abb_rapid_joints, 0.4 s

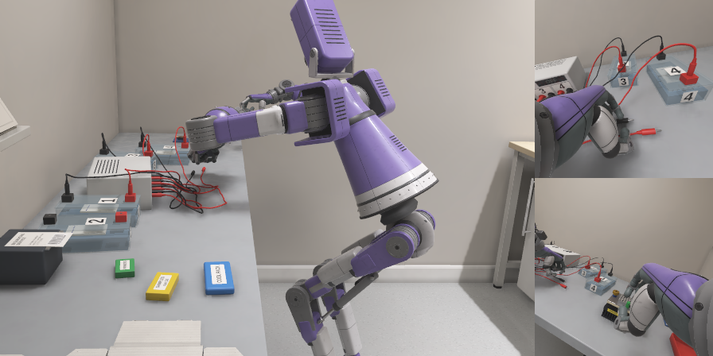R joints 89 61 -41 79 125 -60 -40, 600 -263 152, 11 55 -83, 66 58 48, 10, tips 17 29 107, 18 65 108, 7 44 74, -10 40 66. L joints 109 42 -87 123 34 -96 133, 541 112 39, 29 -28 -91, -69 -72 0, 10, tips 17 -29 107, 18 -65 108, 7 -43 74, -10 -40 66. Torso joints 314. Base. Camera -608 1590 518, 49 -83 -27, -85 -52 4
T_ROB_R: MoveAbsJ [88.9,60.6,-40.6,78.7,124.7,-60.5,-40.1], vmax, fine, tool0;
T_ROB_R: g_MoveTo 9.8;
T_ROB_R: Set_thumb [17.4,29.3,106.7];
T_ROB_R: Set_index [17.6,64.6,107.7];
T_ROB_R: Set_middle [6.6,43.7,74.0];
T_ROB_R: Set_ring [-10.3,40.2,65.8];
T_ROB_L: MoveAbsJ [109.3,42.2,-87.2,123.4,34.4,-96.1,132.9], vmax, fine, tool0;
T_ROB_L: g_MoveTo 9.9;
T_ROB_L: Set_thumb [17.4,-29.3,106.6];
T_ROB_L: Set_index [17.9,-65.1,107.8];
T_ROB_L: Set_middle [6.6,-43.5,74.4];
T_ROB_L: Set_ring [-9.8,-40.0,65.8];
Set_torso [313.7];
Set_base [0.0,0.0,0.0];

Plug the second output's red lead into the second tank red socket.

T_ROB_R: MoveAbsJ [89.0,60.6,-40.6,78.7,124.7,-60.5,-40.0], vmax, fine, tool0;
T_ROB_R: g_MoveTo 9.7;
T_ROB_R: Set_thumb [16.9,28.8,106.5];
T_ROB_R: Set_index [17.6,64.4,107.7];
T_ROB_R: Set_middle [6.6,43.9,73.6];
T_ROB_R: Set_ring [-10.3,40.2,65.9];
T_ROB_L: MoveAbsJ [109.4,37.3,-89.3,118.0,33.3,-93.5,132.7], vmax, fine, tool0;
T_ROB_L: g_MoveTo 10.3;
T_ROB_L: Set_thumb [17.3,-29.0,106.2];
T_ROB_L: Set_index [17.5,-65.6,107.6];
T_ROB_L: Set_middle [6.6,-43.5,74.1];
T_ROB_L: Set_ring [-9.8,-40.4,65.4];
